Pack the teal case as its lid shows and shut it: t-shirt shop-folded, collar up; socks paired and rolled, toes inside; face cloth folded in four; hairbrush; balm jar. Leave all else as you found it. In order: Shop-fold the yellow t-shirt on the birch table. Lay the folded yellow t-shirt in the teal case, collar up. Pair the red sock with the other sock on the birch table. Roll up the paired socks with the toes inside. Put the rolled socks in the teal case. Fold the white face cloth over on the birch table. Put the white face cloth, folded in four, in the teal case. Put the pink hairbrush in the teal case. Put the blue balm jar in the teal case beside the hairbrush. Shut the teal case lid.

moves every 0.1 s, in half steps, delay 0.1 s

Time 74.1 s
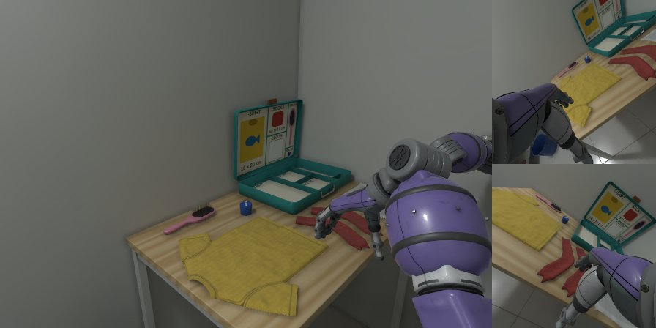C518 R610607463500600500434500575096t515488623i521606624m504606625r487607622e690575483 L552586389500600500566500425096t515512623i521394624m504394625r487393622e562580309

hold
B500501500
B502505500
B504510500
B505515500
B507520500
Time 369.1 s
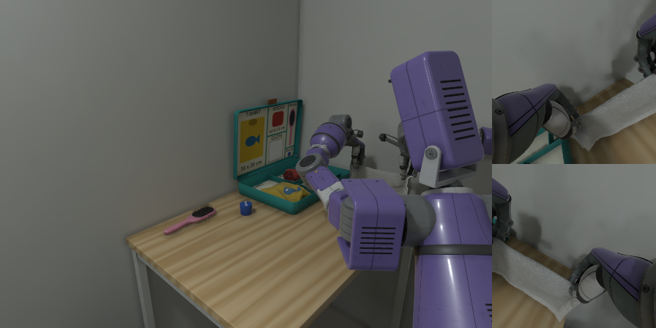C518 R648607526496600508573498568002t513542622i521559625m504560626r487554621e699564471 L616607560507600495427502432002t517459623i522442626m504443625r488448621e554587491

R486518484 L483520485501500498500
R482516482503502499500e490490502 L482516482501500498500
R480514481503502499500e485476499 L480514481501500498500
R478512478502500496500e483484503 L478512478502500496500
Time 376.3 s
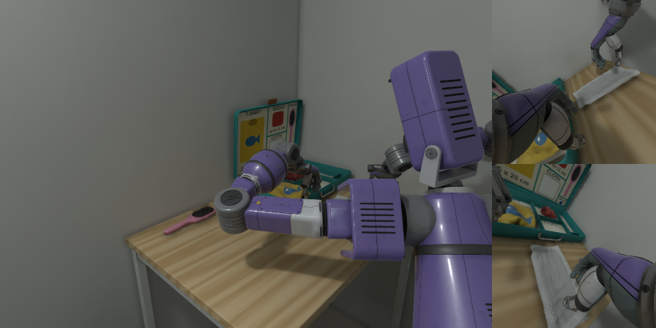C518 R615618508500600508501492600038t514520624i521574626m504573626r488574622e689558472 L557613510511599508431514429044t515483624i521424625m504424625r487423621e490589433

R499498524497470501500 L468488475500496500500i500499500r500499500
R499500524498470499500i500501500 L468488475500496500500t500501501i500498500r500498500
R498500521498470499500 L469490478r500499500
R497500519498472499500 L468492475499496502500t500501500m500499500r500499500
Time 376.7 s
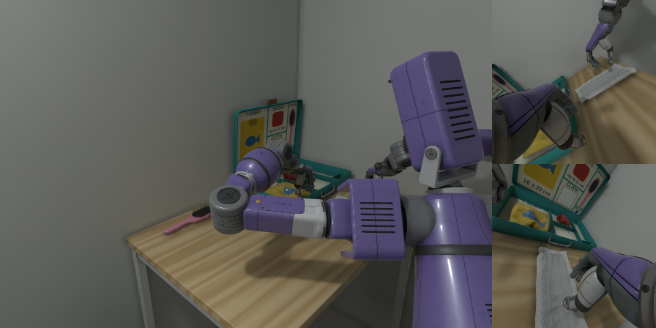C518 R615618513499600505479494598039t514520624i521574626m504574626r488574622e695561471 L550611505511599509433514427046t515484625i521422625m504422625r487422621e489583423

R496502516498472499500 L470492476t500501500
R496502516500474500500t501499500r500501500 L471492477500496500500i500499500m500499500r500499500
R497504514500474500500e510510498 L472494479502496501500t500501500
R496506513500476500500e508508497 L472494479t500501500m500499500r500499500e501488462
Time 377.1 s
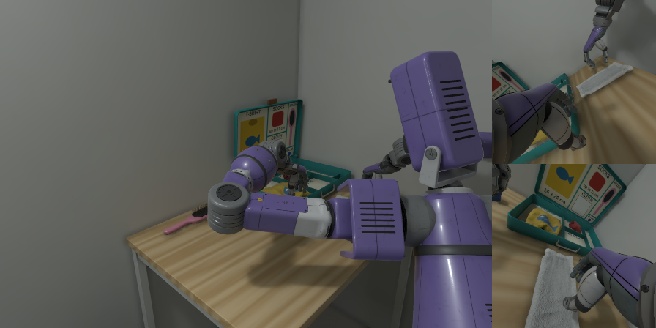C518 R614618517498600504459495591040t515519624i521574626m504574626r487575622e698564471 L543609500510599510435514425048t515485625i521421625m504421625r487421621e489577413

R496508513500476500500e506510501 L474494480500498500500e504488466
R496508513500478500500m500501500 L476496481500498500500t500501500i500499500m500499500r500499500e505488469
R496508512498480499500 L478498482499498502500
R497508510498480499500 L478496482500498500500t500501500i500499500r500499500
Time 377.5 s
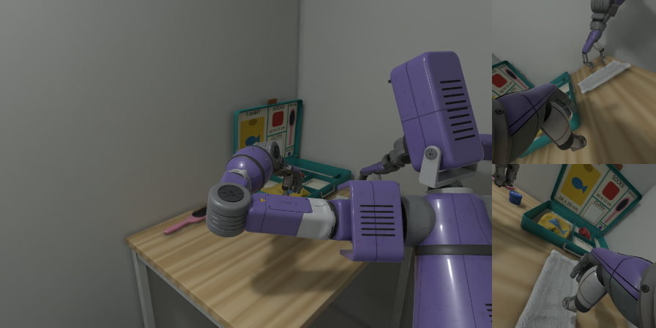C518 R613620519498600504445496583041t515519624i521574626m504575626r487575622e698566471 L538608496509599510436514424050t515486625i521421625m504420625r487420621e489575406

R495508511499480502500 L476498481500496500500
R496506509499482502500 L479498483
R497504505500490500500 L489498490
hold
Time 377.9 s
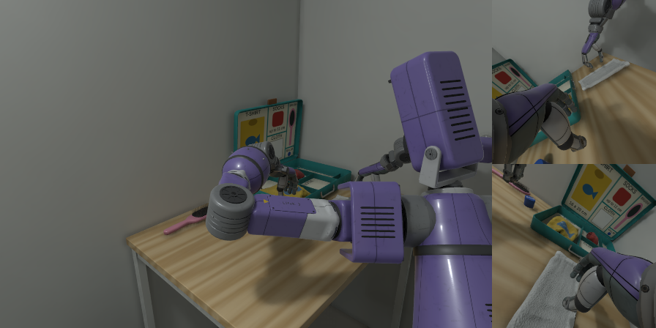C518 R612621521497600503435496576041t515519624i521575626m504575626r487575622e699569472 L534608492509599511438514423051t515486625i521420625m504420625r487420621e490573401

hold
R500500500500500500500 L500500500
hold
R500502500t500499500i500501500r500501500
R497508496
R495514493497498501500t500498500i500501500m500501500r500501500
